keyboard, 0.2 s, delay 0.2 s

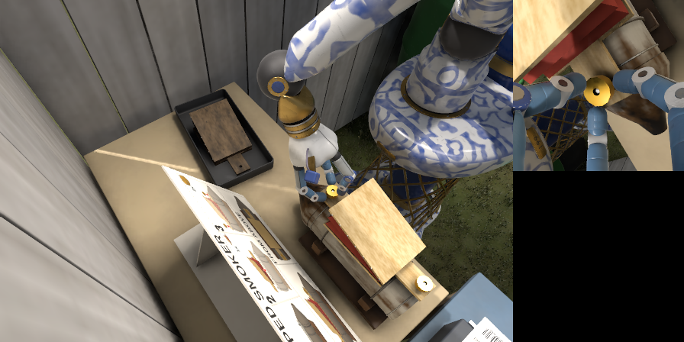R 141 560 330, 42 86 -28, -73 51 46, 28, tips 0 -20 145, 20 11 146, -21 11 146. Base. Camera 719, -1 83 55, 100 1 0

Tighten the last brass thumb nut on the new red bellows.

> d2 q17 j4 x8 thumb 0 3 0 index -2 -1 0 middle 4 -2 0
